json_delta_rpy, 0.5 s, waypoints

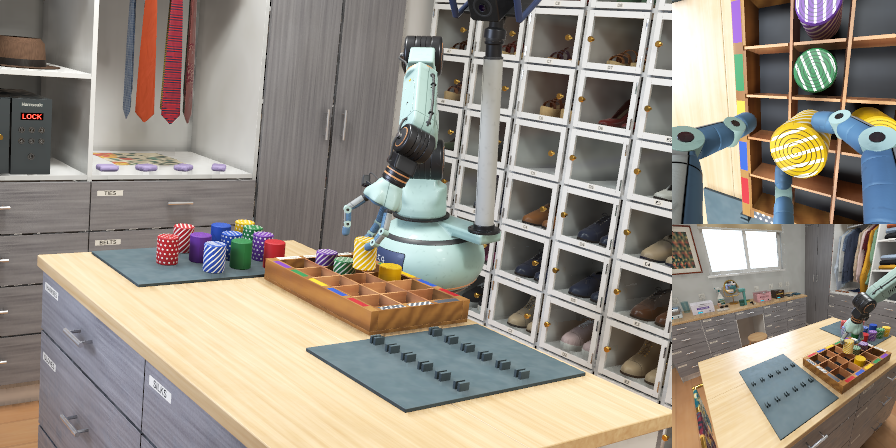R 429 321 153, 33 -22 -92, -78 48 -40, 59, tips 0 -37 147, 32 18 147, -33 18 147. Base. Camera 1680 1922 601, -58 -79 -20, -81 57 10

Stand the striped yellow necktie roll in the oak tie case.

{"arm": {"position": {"x": -1.6, "y": 1.2, "z": -12.0}, "rotation": {"roll": 0.5, "pitch": 0.1, "yaw": 0.5}, "grip": 0.31, "thumb": {"thumb_x": 0.0, "thumb_y": -0.1, "thumb_z": 0.2}, "index": {"index_x": -7.0, "index_y": 0.0, "index_z": -2.0}, "middle": {"middle_x": 7.1, "middle_y": -1.0, "middle_z": -1.2}}, "base": {"forward": -0.1, "left": -0.4, "turn_left": 0.0}}
